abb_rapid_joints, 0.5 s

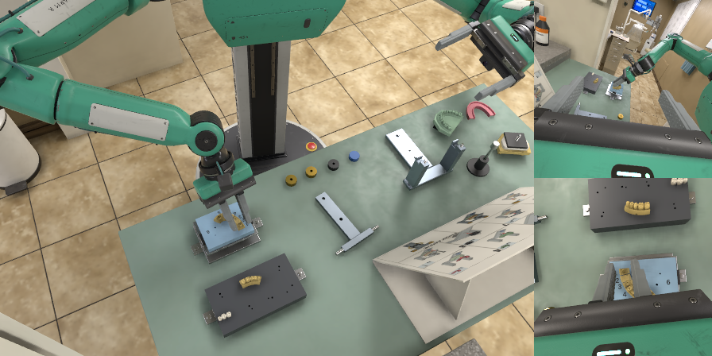R joints 96 46 -117 126 -133 56 75, 543 -147 79, 49 20 -85, 37 -93 -1, 23. L joints -8 56 27 128 -48 59 -36, 430 293 332, 33 -94 -7, -92 -34 20, 110. Torso joints 668. Base. Camera 954 -160 899, -52 9 -85, 17 99 0
T_ROB_R: MoveAbsJ [95.9,46.4,-116.6,125.6,-133.3,55.7,74.5], vmax, fine, tool0;
T_ROB_R: g_MoveTo 22.8;
T_ROB_L: MoveAbsJ [-7.8,56.3,27.2,128.0,-47.8,59.1,-36.3], vmax, fine, tool0;
T_ROB_L: g_MoveTo 110.0;
Set_torso [668.0];
Set_base [0.0,0.0,0.0];

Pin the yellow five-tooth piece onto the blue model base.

T_ROB_R: MoveAbsJ [97.5,41.7,-113.4,124.1,-130.0,67.7,90.5], vmax, fine, tool0;
T_ROB_R: g_MoveTo 30.4;
T_ROB_L: MoveAbsJ [-7.4,56.7,27.2,128.0,-47.6,58.9,-35.9], vmax, fine, tool0;
Set_torso [664.2];
Set_base [0.0,-0.1,0.0];
